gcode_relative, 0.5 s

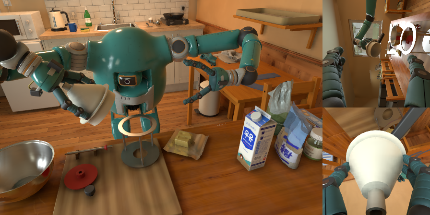R 522 -152 336, -1 71 -71, -98 14 15, 102, tips 0 -61 146, 12 58 147, -12 59 147. L 419 174 307, 1 -100 0, 1 0 -100, 126, tips 0 75 145, 12 -74 147, -12 -74 147. Base. Camera 1075 -58 609, -85 17 -50, 21 98 -3

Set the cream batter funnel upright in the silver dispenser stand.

T1 G91 G1 X-59.6 Y-57.3 Z-2.4 A16.7 B13.0 C-6.8 S87.5
T2 G91 G1 X-0.1 Y-21.9 Z0.5
